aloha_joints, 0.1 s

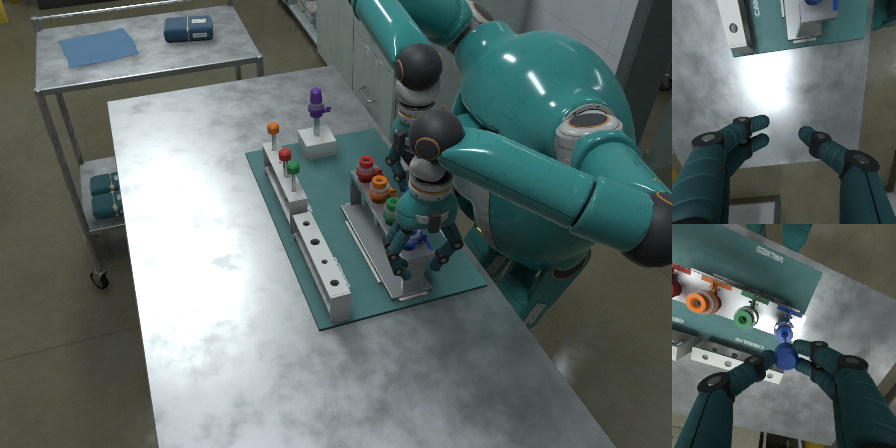R joints 135 20 -83 83 -57 82 154, 335 154 248, -2 3 -100, -42 91 4, 17, tips 0 -17 145, 12 17 146, -12 18 146. L joints 95 92 -58 111 -70 102 -145, 401 339 250, 1 0 -100, -99 16 -1, 32, tips 0 25 145, 12 -24 147, -12 -24 146. Torso joints 464. Base. Camera 743 970 945, -23 -72 -65, -95 31 0
[1.652, 1.612, -1.012, 1.937, -1.225, 1.779, -2.525, 0.25, 0.000, 0.025, 0.145, 0.012, -0.024, 0.147, -0.012, -0.024, 0.146, 2.356, 0.346, -1.456, 1.455, -0.990, 1.431, 2.692, 0.14, 0.000, -0.017, 0.145, 0.012, 0.017, 0.146, -0.012, 0.018, 0.146, 0.464, 0.000, 0.000, 0.000]

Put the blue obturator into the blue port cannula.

[1.652, 1.611, -1.012, 1.937, -1.225, 1.779, -2.525, 0.25, 0.000, 0.025, 0.145, 0.012, -0.024, 0.146, -0.012, -0.024, 0.146, 2.309, 0.330, -1.499, 1.507, -1.041, 1.356, 2.722, 0.02, 0.000, -0.003, 0.139, 0.012, 0.006, 0.142, -0.012, 0.006, 0.142, 0.464, 0.000, 0.000, 0.000]
